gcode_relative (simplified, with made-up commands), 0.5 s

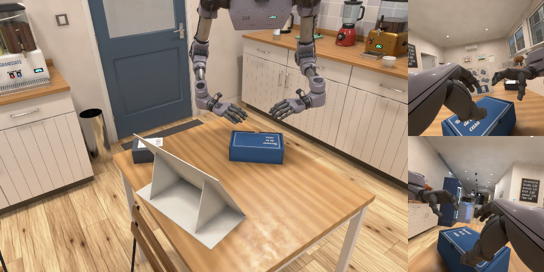R 269 -95 149, 24 74 -62, 74 28 62, 85, tips 15 -3 124, 25 97 125, 5 98 125, -15 98 122, -38 96 106. L 290 63 180, 3 -78 -62, -63 47 -62, 46, tips 15 -16 125, 23 -78 126, 5 -75 125, -13 -76 122, -34 -75 109. Base. Camera 1537 -213 810, -86 -4 -51, -3 100 -4

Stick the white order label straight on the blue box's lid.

T1 G91 G1 X0.0 Y0.0 Z0.0 A0.0 B0.0 C0.0 S85.3
T2 G91 G1 X0.0 Y0.0 Z0.0 A0.0 B0.0 C0.0 S26.2
T2 M100 (thumb) 0.0 -6.6 -0.9
T2 M100 (index) -0.2 6.8 -0.9
T2 M100 (middle) 0.0 3.3 0.1
T2 M100 (ring) -0.1 4.2 0.1
T2 M100 (little) 0.8 4.7 -0.1
M100 (base) 0.3 -2.3 -0.4
